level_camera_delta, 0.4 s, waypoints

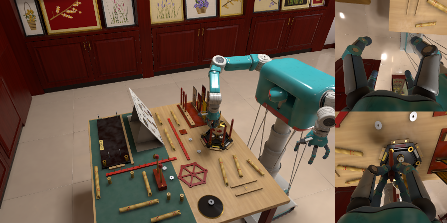R 271 1005 1196, 1 100 1, 56 -2 83, 10, tips 0 -11 123, 12 0 123, 0 12 124, -11 0 123. L 651 835 790, 0 100 1, -91 0 41, 106, tips 0 60 123, 59 0 123, 0 -60 124, -60 0 123. Base. Camera 1178, -1 59 80, 100 2 0

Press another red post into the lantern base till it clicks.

R499497500499500501513t500493500i507500500m500507499r492500499 L500500500500500500501t500500500i500500500r500500500 B500500500
